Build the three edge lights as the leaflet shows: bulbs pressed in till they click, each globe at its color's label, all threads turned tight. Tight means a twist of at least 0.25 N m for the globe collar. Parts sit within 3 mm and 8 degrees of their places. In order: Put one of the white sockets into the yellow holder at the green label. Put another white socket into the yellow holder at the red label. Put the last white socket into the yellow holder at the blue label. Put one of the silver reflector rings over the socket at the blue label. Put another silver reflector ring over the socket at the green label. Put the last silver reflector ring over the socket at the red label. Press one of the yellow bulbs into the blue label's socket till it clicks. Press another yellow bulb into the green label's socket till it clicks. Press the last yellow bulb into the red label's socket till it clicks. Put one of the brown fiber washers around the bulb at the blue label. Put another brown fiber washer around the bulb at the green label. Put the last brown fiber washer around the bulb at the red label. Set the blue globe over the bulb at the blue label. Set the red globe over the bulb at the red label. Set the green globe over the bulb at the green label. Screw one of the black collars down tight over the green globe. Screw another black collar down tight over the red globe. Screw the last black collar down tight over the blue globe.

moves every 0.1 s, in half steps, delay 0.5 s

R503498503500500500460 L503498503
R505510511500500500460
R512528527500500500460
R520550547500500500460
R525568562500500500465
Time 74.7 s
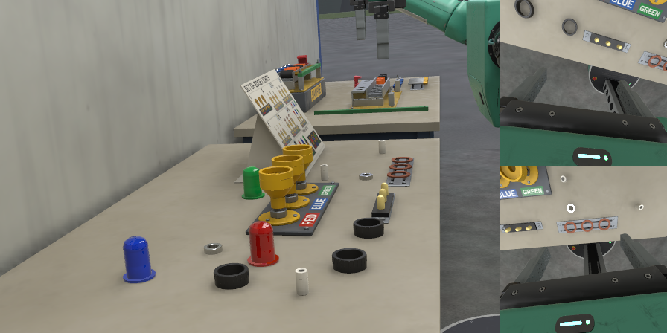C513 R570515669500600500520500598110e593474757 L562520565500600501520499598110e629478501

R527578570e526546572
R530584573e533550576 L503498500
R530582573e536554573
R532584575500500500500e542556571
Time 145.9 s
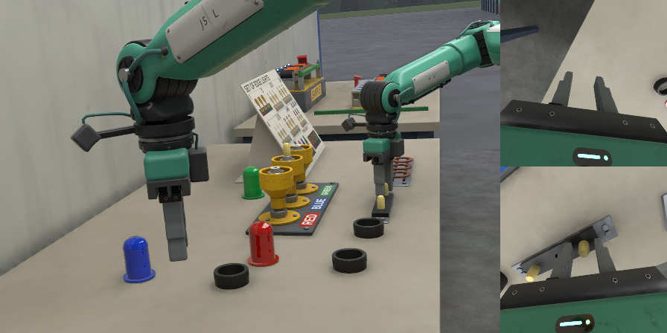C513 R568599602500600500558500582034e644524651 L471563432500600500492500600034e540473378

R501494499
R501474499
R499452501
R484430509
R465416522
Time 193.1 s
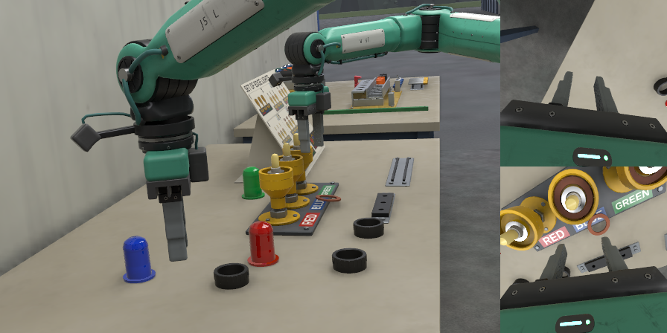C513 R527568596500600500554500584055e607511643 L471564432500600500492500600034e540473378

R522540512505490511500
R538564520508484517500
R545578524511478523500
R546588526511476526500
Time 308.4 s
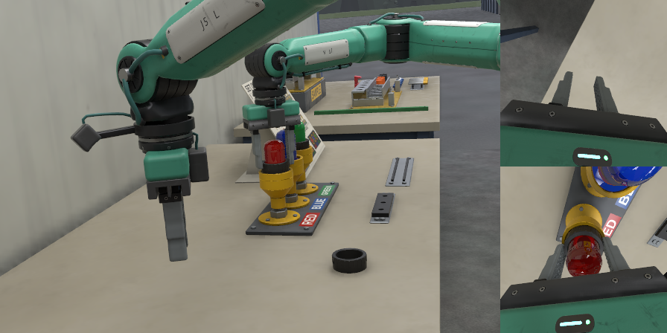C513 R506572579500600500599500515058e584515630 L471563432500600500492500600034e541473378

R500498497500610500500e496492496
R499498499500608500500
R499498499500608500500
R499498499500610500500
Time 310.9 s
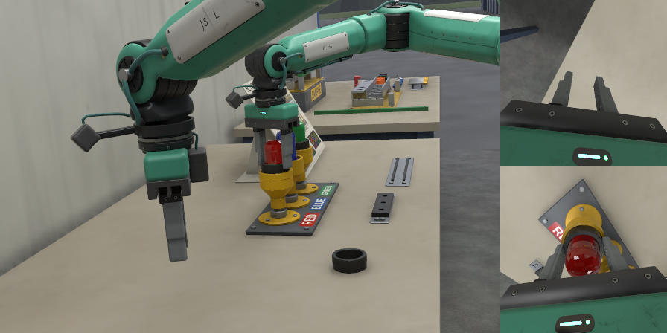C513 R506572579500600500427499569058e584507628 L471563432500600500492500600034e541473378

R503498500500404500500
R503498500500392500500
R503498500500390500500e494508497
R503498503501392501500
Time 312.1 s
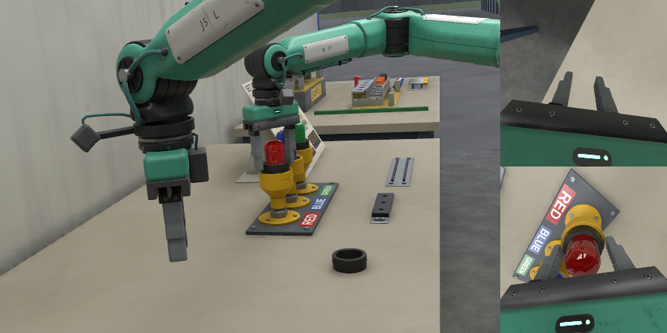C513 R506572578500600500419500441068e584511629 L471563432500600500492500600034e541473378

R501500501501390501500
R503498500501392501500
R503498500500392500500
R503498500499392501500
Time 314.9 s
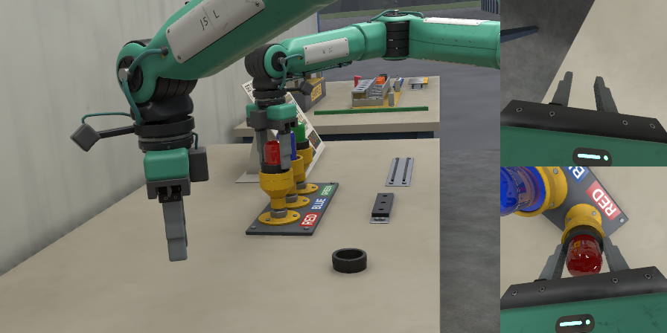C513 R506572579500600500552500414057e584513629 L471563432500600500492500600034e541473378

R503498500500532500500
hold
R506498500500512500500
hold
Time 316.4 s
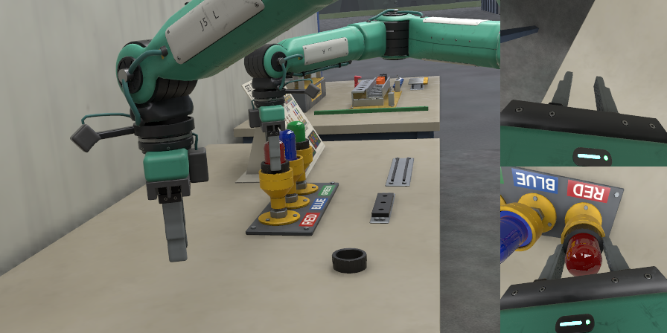C513 R505572579499600500506500400057e584512629 L471564432500600500492500600034e541473378

R506456500
R504434499500498500500
R506424495499490499500
R512430478499482499500
R520444457500474500500
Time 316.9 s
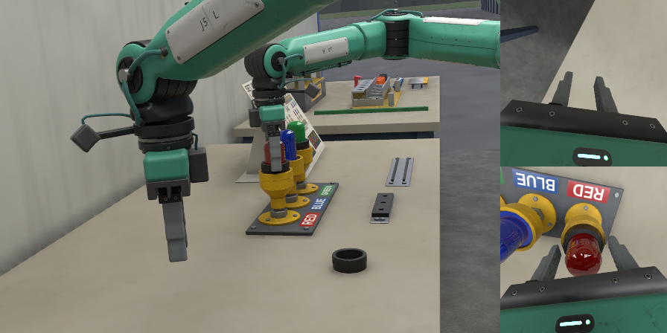C513 R506571579500600500505500400074e584512629 L471564432500600500492500600034e541473378

R527462436501466501500
R534478425500462500500
R537490419500462500500
R538496418500462500500e474494475
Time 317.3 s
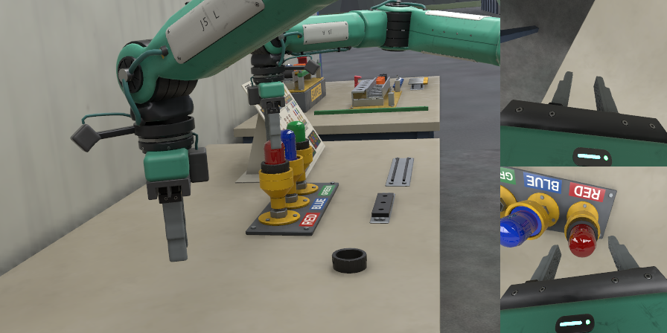C513 R506559578500600500508500400074e584508629 L471563432500600500492500600034e541473378

R538504418500462500500e471496472
R537506419499462499500e470498471
R535508418499462499500e467502468
R537510416499462501500e466504464
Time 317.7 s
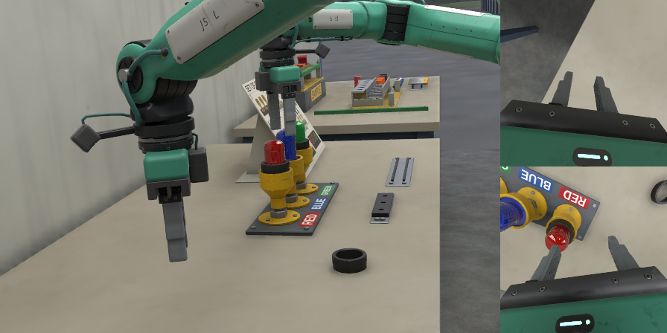C513 R512552564500600500533500405074e582504626 L471564432500600500492500600034e541473378

R538516418499462501500e466508464
R537518419500462500500e462508456
R535524423499462499500e462514456
R533534427499462499500e464520459
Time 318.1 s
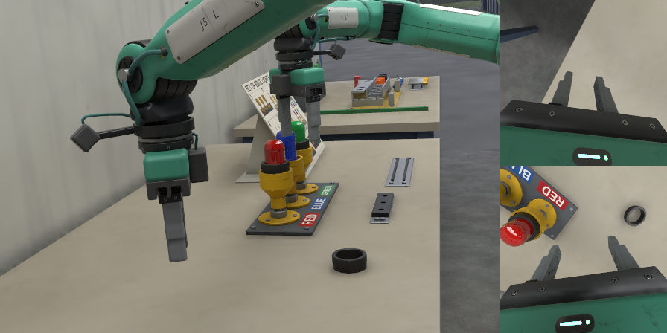C513 R519553547500600500557500418074e576502620 L471563432500600500492500600034e541473378

R529548437499462501500e466526458
R524562447499464501500
R520574460499464501500
R516580471500462500500
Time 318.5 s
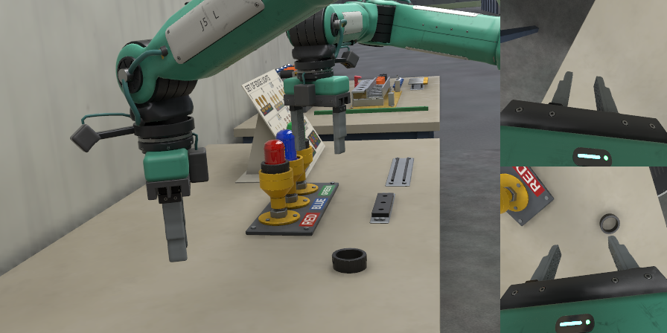C513 R526556529500600501578501437074e569503612 L471563432500600500492500600034e541473378

R512582481500462500500
R509584486500462500500
R506576492499468501500
R506562497499474501500
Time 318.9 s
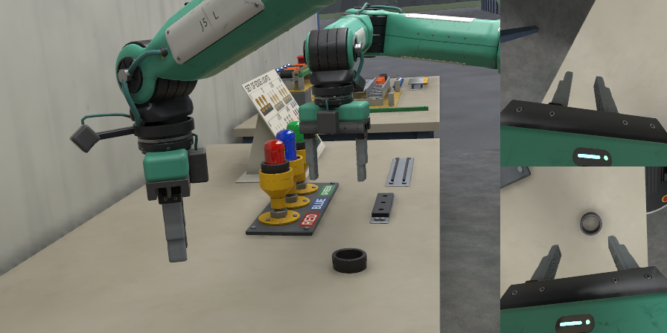C513 R531568516500600500592500460074e562508604 L471564432500600500492500600034e541473378

R503536500500484500500
R501512501
R501500501
hold
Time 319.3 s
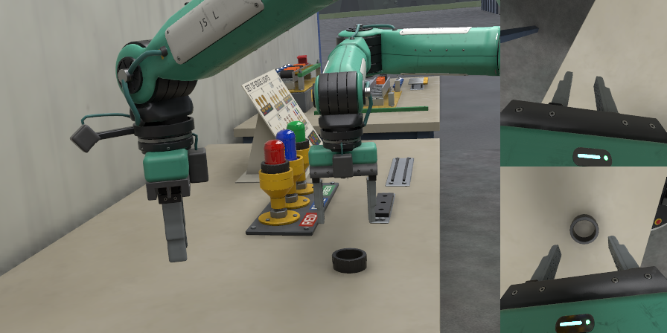C513 R533587512500600500599500489074e558521600 L471564432500600500492500600034e541473378

hold
hold
hold
R501498501
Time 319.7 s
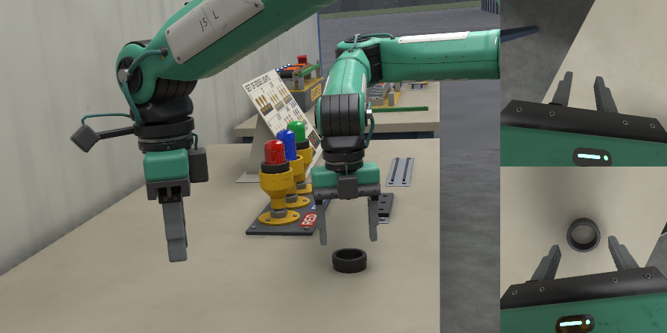C513 R533592512500600501600500496074e558523599 L471564432500600500492500600034e541473378

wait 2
R503512503
R504524504
R504532504
R503532503
R501528501
R501520501
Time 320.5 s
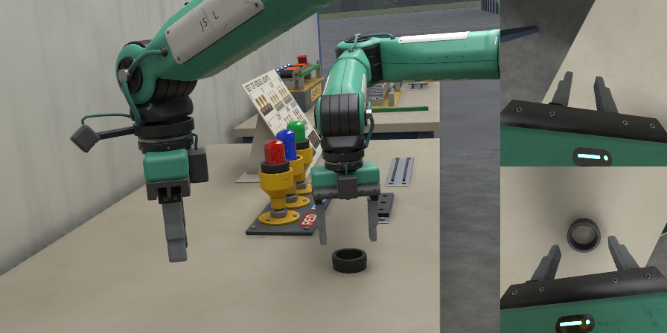C513 R532593512500600500600500496074e558524599 L471564432500600500492500600034e541473378

R501508501499500501500
hold
hold
R503498500500500500480
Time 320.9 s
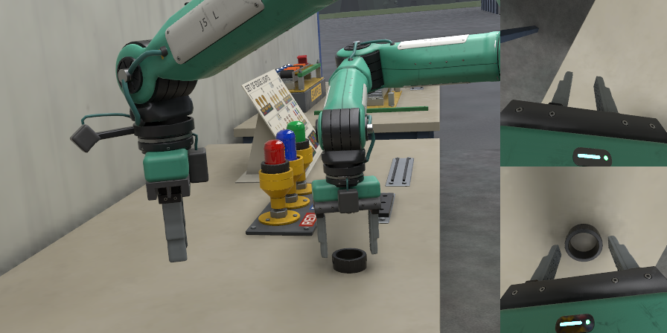C513 R533600512500600501600500496074e558528599 L471564432500600500492500600034e541473378

hold
hold
hold
R501494501500498500500
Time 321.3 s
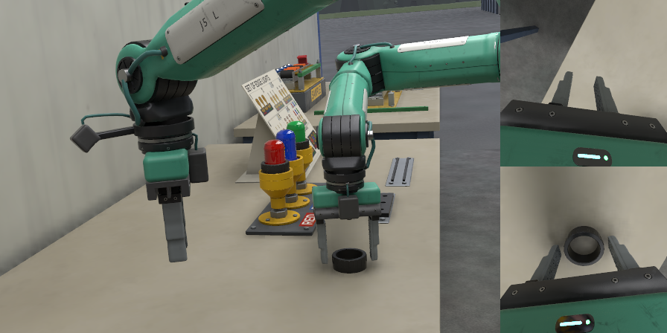C513 R533601512500600500600500496074e558529600 L471564432500600500492500600034e541473378

R503472503500492500500
R501446504500484500500
R501420504500476500500e503450506 Le494502505
R501406507500468500500e505440509
R500396514500464500500
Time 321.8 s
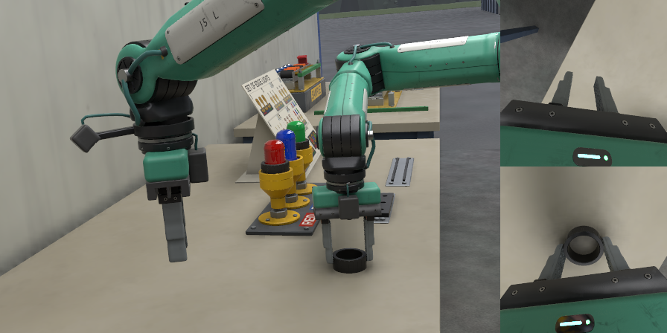C513 R533601512500600500600500496058e558529599 L471564432500600500492500600034e541473378

R498394521500462500500
R496394531500462500500
R494398541500462500500
R491406555500462500500
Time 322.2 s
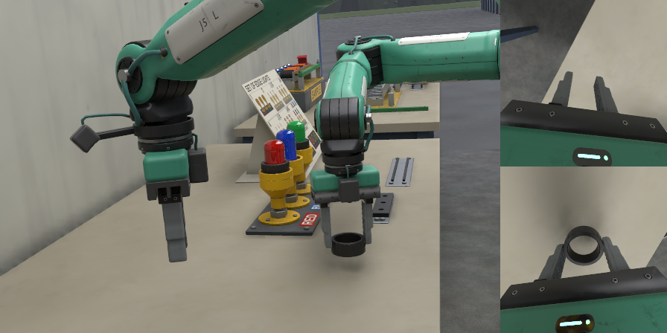C513 R532589513500600500600500510058e559519601 L471564432500600500492500600034e541473378

R489418568500462500500
R486436584500460500500
R483454596500460500500
R480470604500462500500e551502557
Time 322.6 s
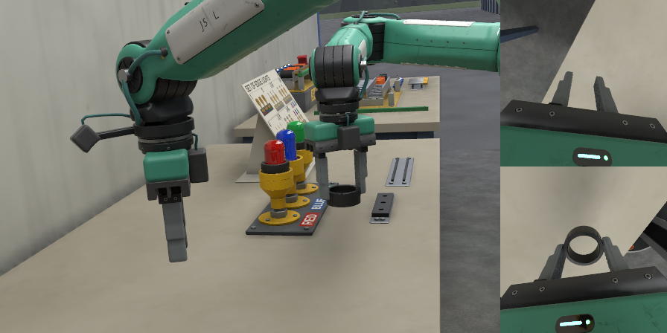C513 R532570517500600500594500533058e562511604 L471564432500600500492500600034e541473378

R480478607501462501500e552504555
R480482607501462501500e549510550
R480484607501460501500e547514544
R478488608500460500500e544514538
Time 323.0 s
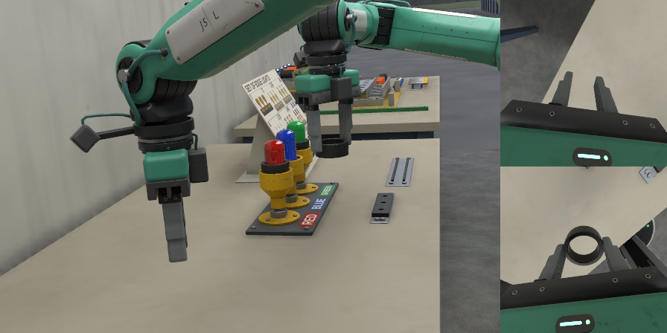C513 R529553530500600500581500558058e570505614 L471564432500600500492500600034e541473378

R478492608501462501500e543510534
R480494607501462501500e539510530
R481496608501460501500e536512527
R481500608500460500500e533514524
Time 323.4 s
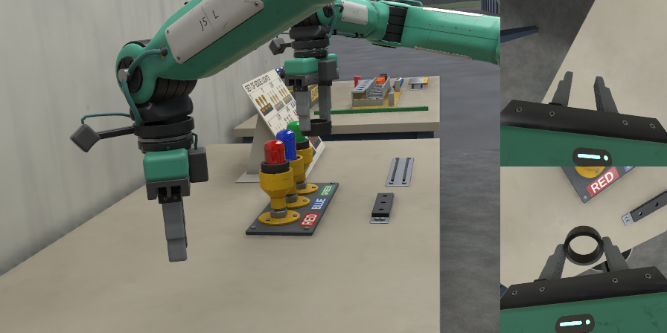C513 R524547555500600499559501580058e583506628 L471564432500600500492500600034e541473378

R480508607501462501500e529512519
R480518598501464501500
R483530587501464501500
R490538559501472501500
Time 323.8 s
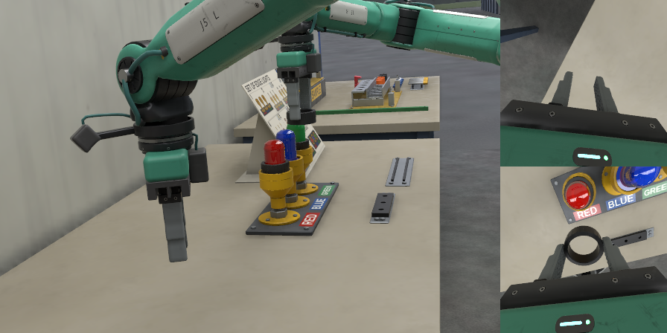C513 R520546577500600499535501594058e592509635 L471563432500600500492500600034e541473378

R495540532501480501500
R498524510501488501500
R501508501
hold
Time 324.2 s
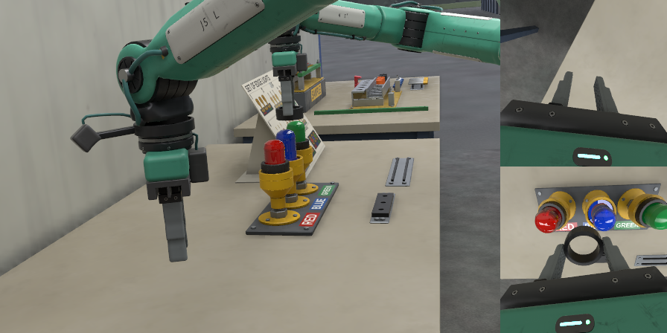C513 R515549599500600499508501600058e598512639 L471563432500600500492500600034e541473378

hold
R503498500
hold
R501498499
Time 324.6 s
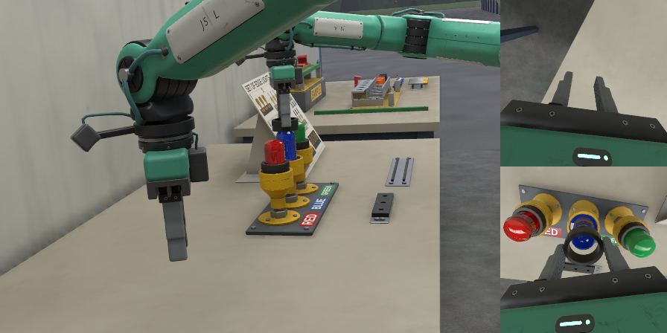C513 R514555605499600500495500600058e600515640 L471563432500600500492500600034e541473378

hold
R503498497
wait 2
R500508500
R500518500
R500528500
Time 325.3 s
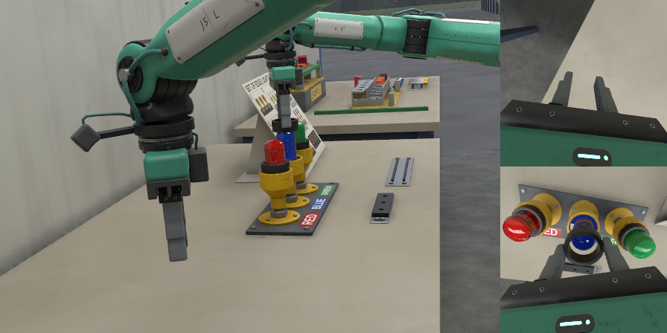C513 R514555605499600500495500600058e600515640 L471563432500600500492500600034e541473378

R501534499
R503538500
R503538500
R503536500
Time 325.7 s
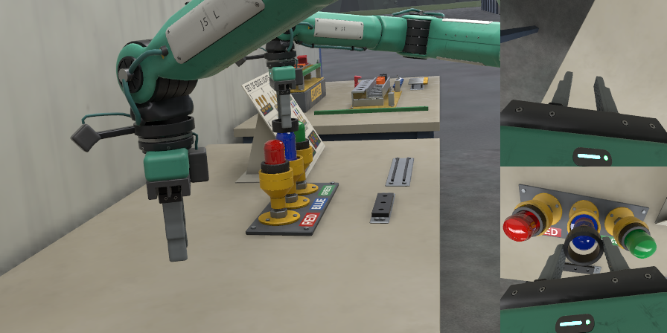C513 R514556605499600500495500600058e600515640 L471563432500600500492500600034e541473378

R503530500
R501522499
R501518499
R503510500
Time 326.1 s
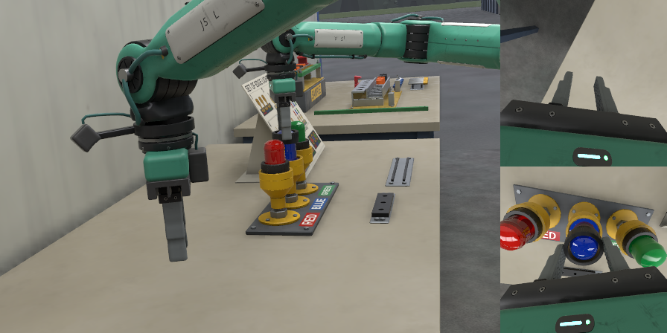C513 R514563605499600500495500600058e600518640 L471563432500600500492500600034e541473378

R503502500
hold
hold
R503498500499546499500
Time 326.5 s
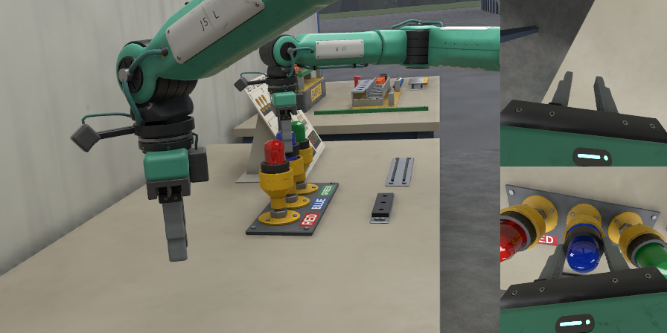C513 R514570605499600500495500600058e600521640 L471563432500600500492500600034e541473378

R503498500499590499500e494496497
R503498500499610499500
R501498499499612499500
R501498499500614500500
R501498499500612500500
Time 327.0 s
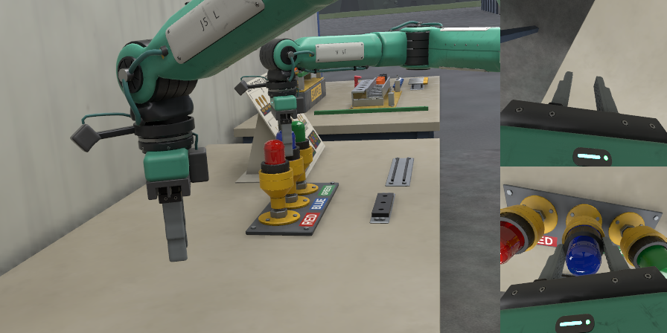C513 R514571605499600500498500600058e600521640 L471563432500600500492500600034e541473378

R501498499500612500500e494498497
R501498499500612500500
R501498499499614499500
R501498499499614499500
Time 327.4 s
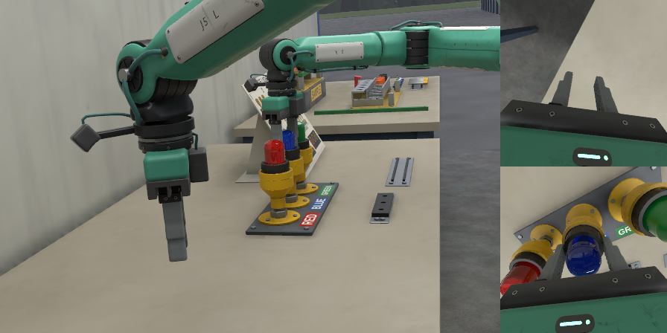C513 R514571605500600500562500579058e600521640 L471563432500600500492500600034e541473378

R501498499500612500500e494496497
R501498499501612499500
R501498499500614497500
R500498500499612499500
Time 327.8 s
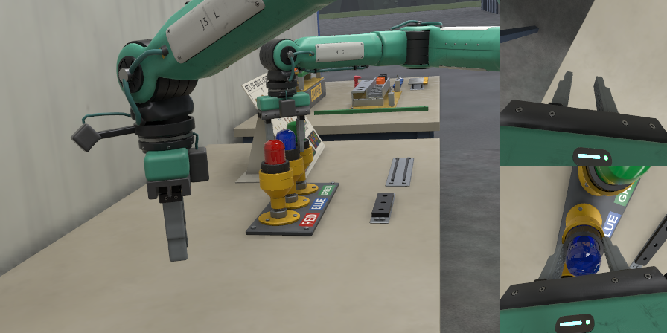C513 R514571605500600500600500499058e600521640 L471563432500600500492500600034e541473378

R500498500499614499500
R500498500500614500500e494496497
R500498500500612500500
R500498500500612500500
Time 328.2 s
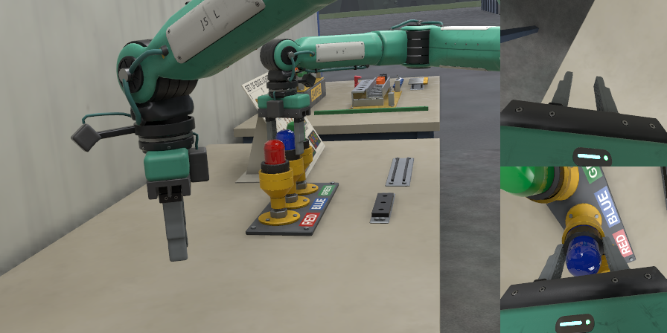C513 R514571605499600500575500434058e600520640 L471563432500600500492500600034e541473378

R500498500500614500500
R500498500500614500500
R500498500500612500500e494496497
R500498500500614500500
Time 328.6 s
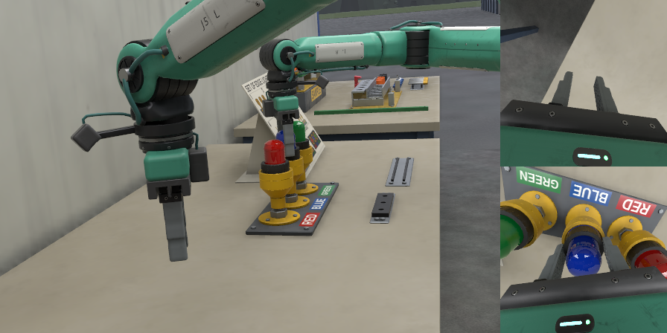C513 R514572605500600500493500400057e600520640 L471563432500600500492500600034e541473378

R500498500500614500500
R500498500500612500500
R501498501500614500500e494496497
R501498501499612499500
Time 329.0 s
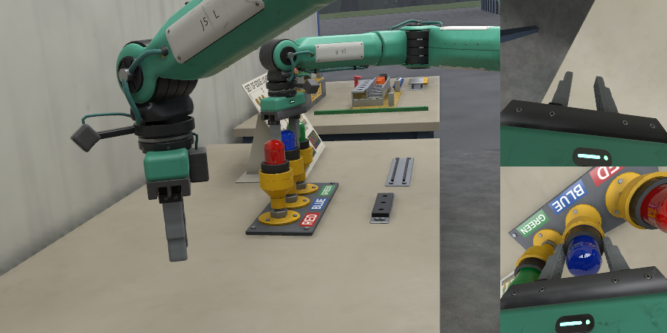C513 R514572605500600500430500429057e600521640 L471563432500600500492500600034e541473378

R501498501499612499500
R501498501499606499500
R501498501500568497500
hold
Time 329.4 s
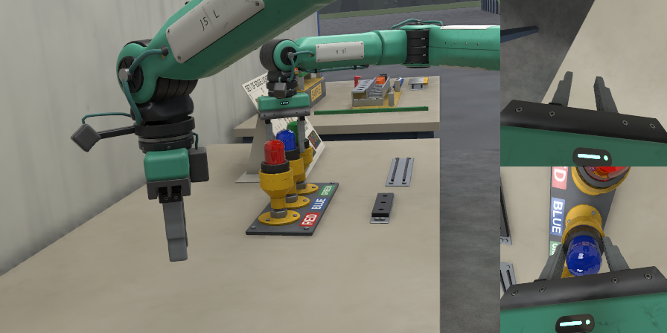C513 R514572605500600500401500513057e600520640 L471563432500600500492500600034e541473378

R501498501500504500500
hold
hold
R501498501500500500510
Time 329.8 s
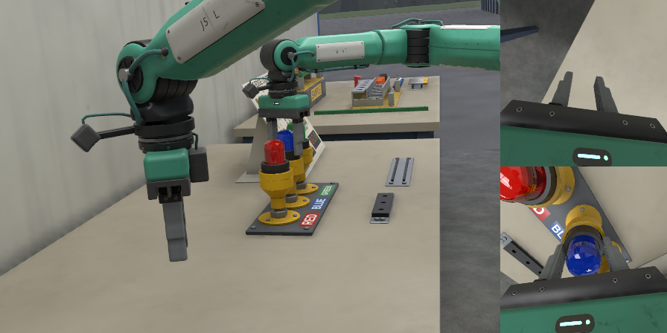C513 R514572605499600500437500577057e600520640 L471563432500600500492500600034e541473378

hold
hold
hold
R503498497500492500500
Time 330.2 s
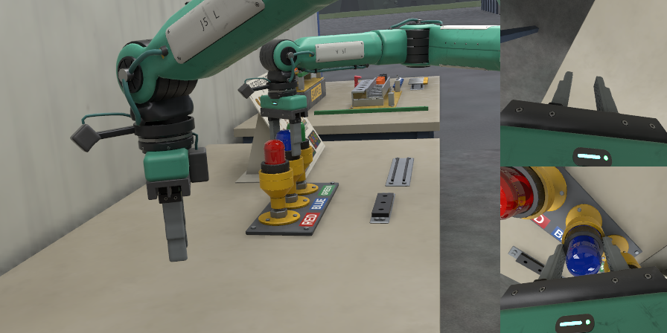C513 R514572605500600500441500581057e600520640 L471563432500600500492500600034e541473378

R503498497500456500500
R503498500500416500500
R501498501500396500500e494498497
R503498500501392501500
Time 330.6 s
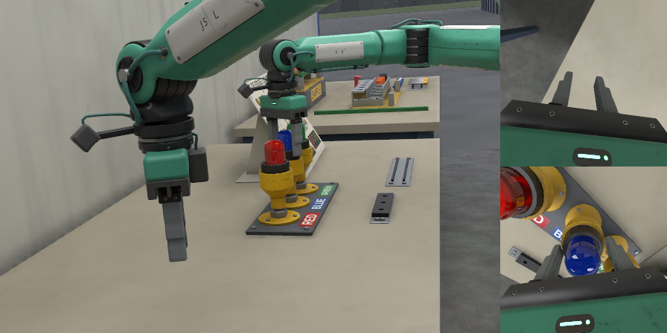C513 R514572605500600500441500581067e600520640 L471564432500600500492500600034e541473378

R501498499500390503500
R503500500500390500500
R503498500500392500500
R501498499500390500500e499498499
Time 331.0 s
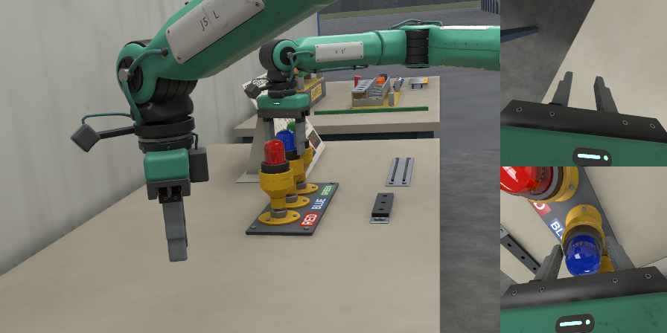C513 R514572605500600500410500543067e600520640 L471563432500600500492500600034e541473378

R501498499500392503500
R501498499500392503500
R503498500500390500500
R503498500500390500500
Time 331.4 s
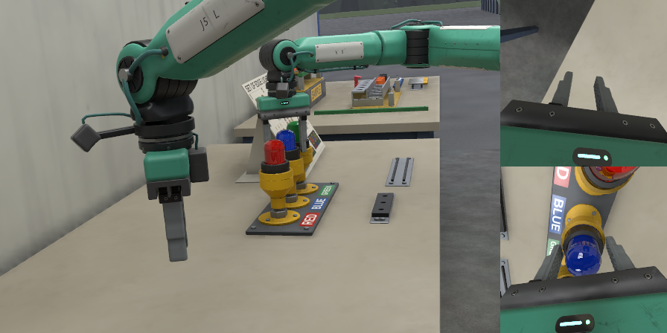C513 R514572605500600500406500466067e600520640 L471563432500600500492500600034e541473378

R503498500500390500500e494496497
R503498500501392501500
R501498499500390503500
R503500500499392501500
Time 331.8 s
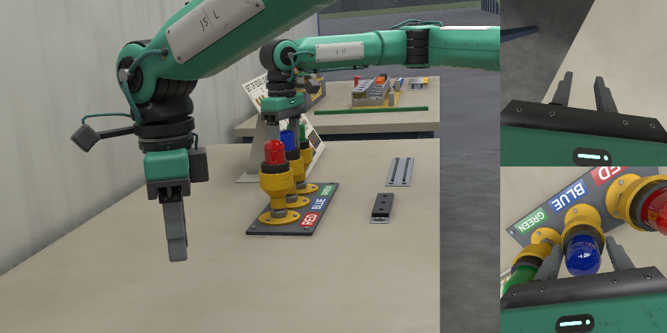C513 R514572605500600500449500414067e600520640 L471563432500600500492500600034e541474378

R501498501500390500500
R501498501500390500500
R501498499500390500500
R501498499501392501500e499496499
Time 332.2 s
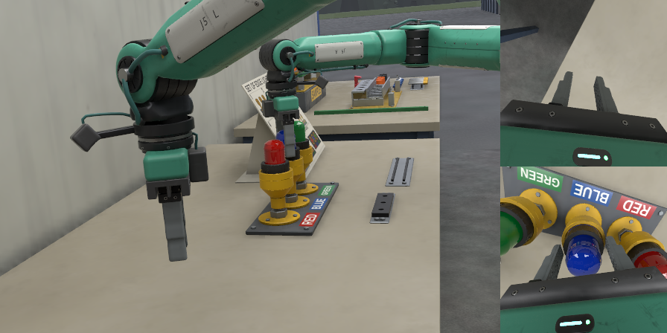C513 R514572605500600500525500403067e600520640 L471563432500600500492500600034e541473378

R501498499500392503500
R503498500499390501500
R503498500500390500500
R503498500500392500500
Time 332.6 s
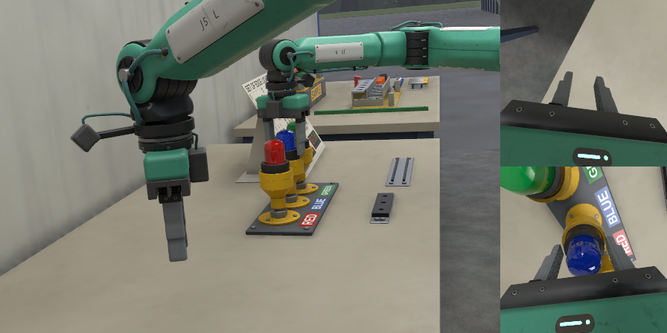C513 R514572605500600500591500459067e600521640 L471563432500600500492500600034e541473378

R501498499500392500500e494498497
R503498500500392500500
R503498500501392501500
R503500500501392501500
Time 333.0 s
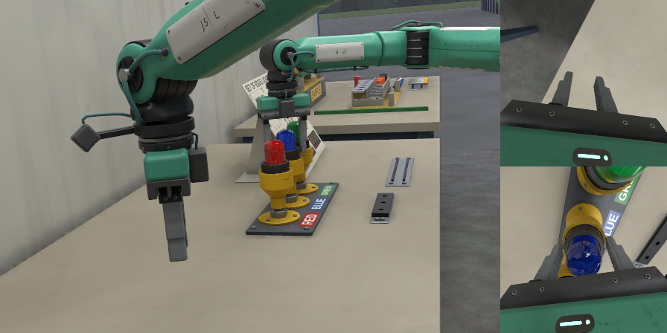C513 R514572605500600500593500536067e600521640 L471563432500600500492500600034e541474378

R500498500500390500500
R501498499500396500500
R501498499500434500500
R503498500500474500500
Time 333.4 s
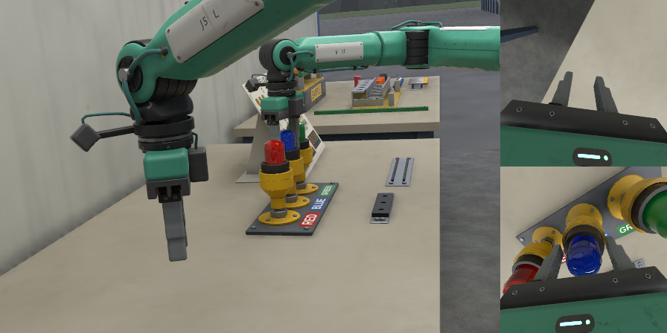C513 R514572605500600500541500591067e600521640 L471563432500600500492500600034e541473378

Re499494499
hold
hold
R503498500500502500487
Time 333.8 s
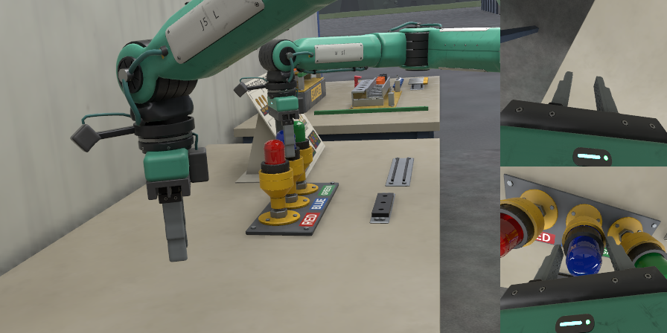C513 R514572605500600500475500597067e600522640 L471564432500600500492500600034e541473378

hold
hold
hold
R503498500500506500500
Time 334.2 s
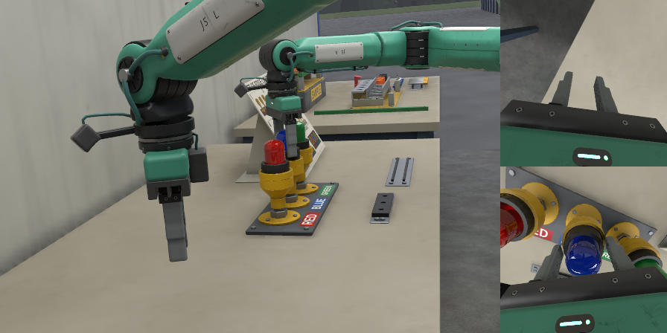C513 R514572605500600500473500596067e600521640 L471563432500600500492500600034e541473378

R503498500500544500500
R503498500500584500500
R503498500500604500500
R501498499500608500500
R501498499500610500500e494498497
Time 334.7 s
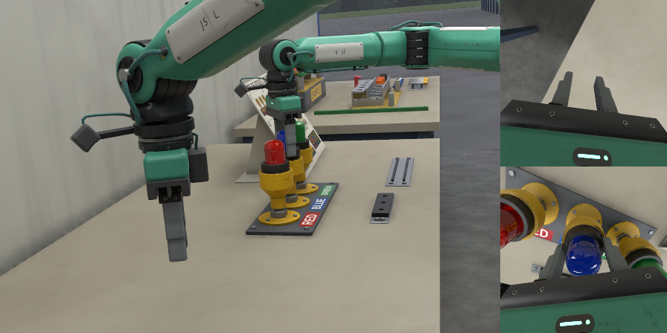C513 R514572605500600500474500597058e600521640 L471563432500600500492500600034e541473378

R501498499500610500500
R501498499500610500500
R501498499500610500500
R501498499499608499500e494496497
